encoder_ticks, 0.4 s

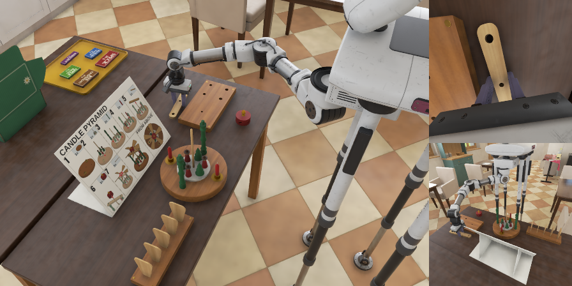R joints 44 89 -102 68 -87 79 -75, 858 -122 13, -1 0 -100, 99 15 -1, 31. Torso joints 599. Base. Camera 185 992 1146, 28 -62 -73, -91 -41 0
2554,3059,890,2820,1063,2948,1191,31,599,0,0,2048

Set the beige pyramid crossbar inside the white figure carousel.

2562,3089,906,2859,1080,2970,1245,0,599,0,0,2048
